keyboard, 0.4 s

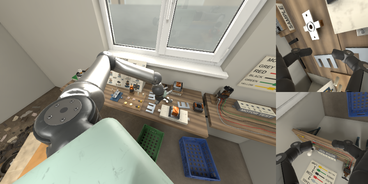R 642 529 -77, 61 76 21, -76 50 41, 38, tips 0 -29 129, 23 102 129, 0 27 131, -23 101 131. L 202 603 505, 33 86 39, -64 51 -57, 38, tips 0 29 129, 23 -101 131, 0 -27 130, -23 -103 129. Base. Head 45 46. Camera 681, 0 72 70, 100 0 0

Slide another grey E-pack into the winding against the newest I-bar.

R> x1 L> a37 f25 w61 k16 q19 j6 x1
